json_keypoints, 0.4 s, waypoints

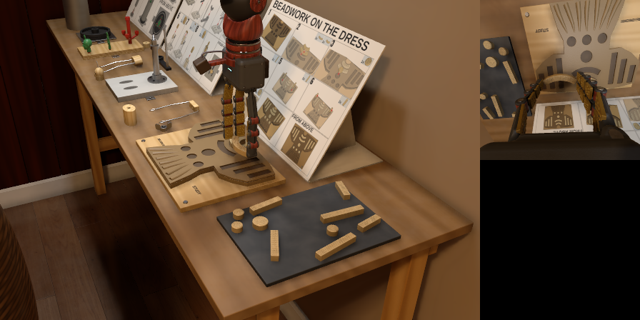R 651 -91 82, -1 0 -100, 41 91 -1, 76. Camera -22 -696 579, 63 58 -52, 67 -74 0
{"arm": {"points": [651.9, -90.2, 202.2, 631.4, -134.3, 82.5, 671.1, -47.1, 82.0]}}

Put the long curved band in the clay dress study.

{"arm": {"points": [674.3, -30.3, 195.9, 657.8, -70.7, 76.0, 689.2, 10.0, 75.8]}}
